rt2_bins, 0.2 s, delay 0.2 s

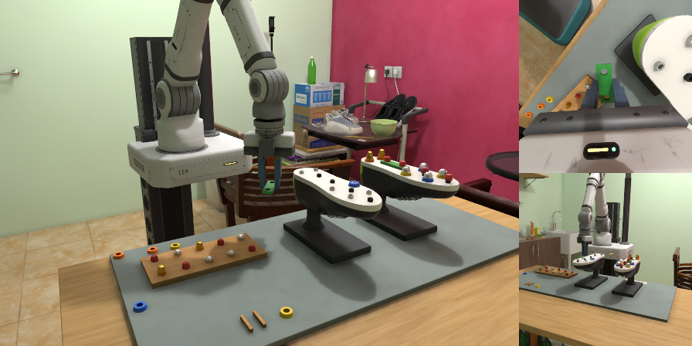R 498 50 145, 0 1 -100, 69 72 0, 23. Base. Camera 1236 -423 445, -82 49 -30, 52 85 -2

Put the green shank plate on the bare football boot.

0 151 151 142 128 128 165 255 128 128 128
